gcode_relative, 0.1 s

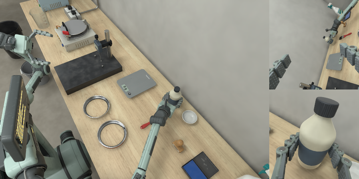R 852 -127 973, 84 41 -35, 44 -90 0, 64. L 354 260 1269, 74 -67 -7, -50 -47 -73, 116. Camera 345 -497 1823, 32 51 -80, 85 -53 0

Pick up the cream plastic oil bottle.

T1 G91 G1 X-0.2 Y-0.2 Z9.6 A0.0 B0.0 C0.0 S50.0
T2 G91 G1 X-0.3 Y-0.2 Z0.4 A6.7 B-5.9 C-0.8 S116.0
